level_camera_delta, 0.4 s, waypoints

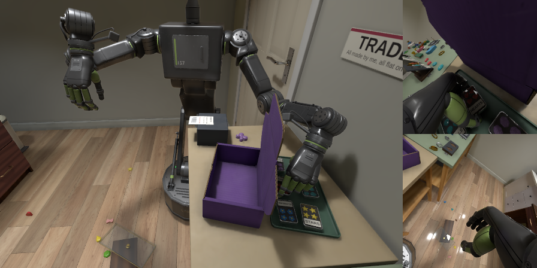R -335 268 576, 3 97 24, -13 24 -96, 36, tips 15 21 124, 21 72 125, 4 72 125, -12 73 122, -28 75 109. L 252 463 399, -15 98 10, 55 0 83, 46, tips 15 -4 124, 15 -86 125, 6 -44 74, -10 -40 66, -22 -39 60. Base. Camera 481, 0 56 83, 100 0 0

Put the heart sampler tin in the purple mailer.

R500500500500500500501t500500500i500500500m500500500r500499500l500500500 L501446500500500500483t501481500i502519499m500500496r500500497l501499497 B500500500
